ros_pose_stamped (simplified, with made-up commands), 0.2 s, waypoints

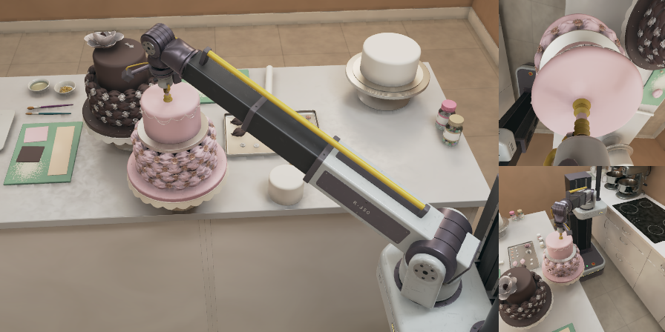R 675 -460 377, -3 -8 -100, 42 -90 6, 40. Camera 537 854 1374, -4 -72 -69, -100 6 0
pose: {position: {x: 0.6747, y: -0.4605, z: 0.3770}, orientation: {x: 0.976, y: 0.215, z: -0.023, w: 0.036}}
gripper: {position: 0.0400}

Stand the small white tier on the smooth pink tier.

pose: {position: {x: 0.6694, y: -0.4603, z: 0.3918}, orientation: {x: 0.976, y: 0.215, z: -0.024, w: 0.036}}
